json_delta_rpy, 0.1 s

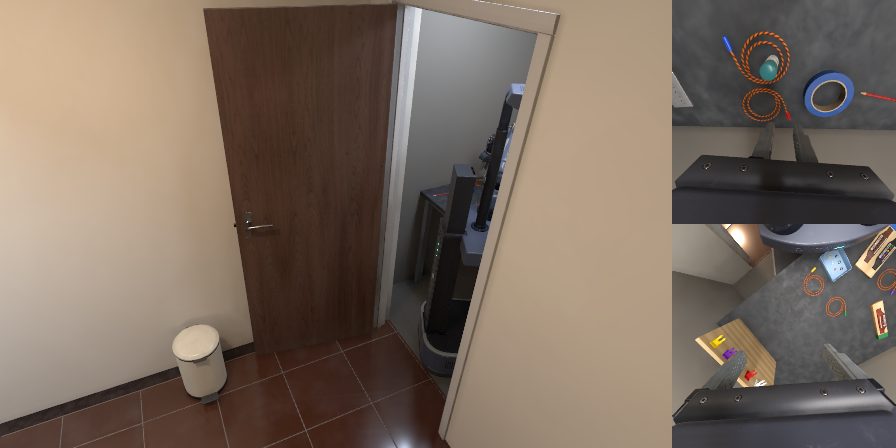R 411 -170 1312, 0 0 -100, 0 100 0, 110. L 132 763 951, -13 20 -97, -89 -45 3, 26. Base. Camera -590 -1883 2210, -8 83 -56, 99 10 1

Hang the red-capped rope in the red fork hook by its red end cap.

{"left": {"position": {"x": -9.1, "y": 9.9, "z": -16.2}, "rotation": {"roll": 0.2, "pitch": -0.2, "yaw": 2.4}}}
